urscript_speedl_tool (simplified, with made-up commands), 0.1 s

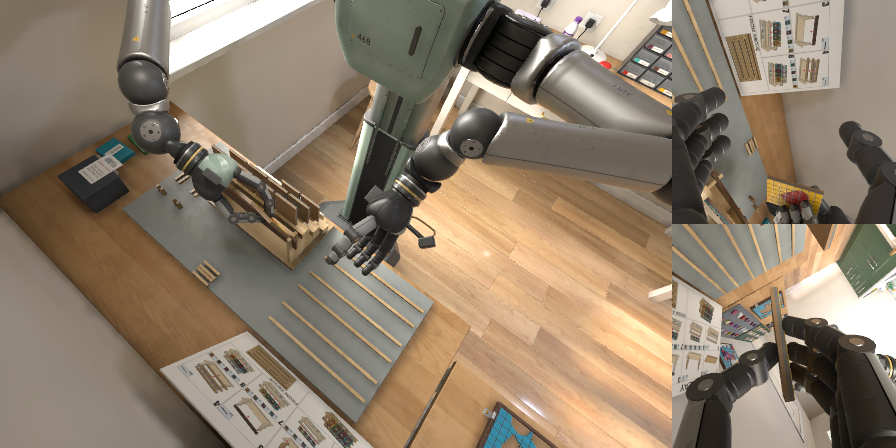R -85 571 349, 79 51 -34, 58 -43 70, 1, tips 0 -11 143, 23 7 146, 0 8 144, -23 7 146. L 82 548 247, -58 60 -56, -53 -79 -31, 95, tips 0 58 145, 23 -56 147, 0 -55 147, -23 -55 146. Base. Camera 1742, 9 86 50, 99 -11 0

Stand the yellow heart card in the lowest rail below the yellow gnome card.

right: speedl(in_tool([0.141, 0.127, -0.125, 0.31, 0.08, -0.45]), a=5)
right: rq_move(255)
right: set_thumb([0.000, 0.000, 0.000])
right: set_index([0.000, 0.000, 0.000])
right: set_middle([0.000, 0.000, 0.000])
right: set_ring([0.000, 0.000, 0.000])
left: speedl(in_tool([0.000, 0.001, 0.004, 0.00, 0.00, 0.00]), a=5)
left: rq_move(62)
left: set_thumb([0.000, 0.000, 0.000])
left: set_index([0.000, 0.000, 0.000])
left: set_middle([0.000, 0.000, 0.000])
left: set_ring([0.000, 0.000, 0.000])
set_base([0.000, 0.000, 0.00])
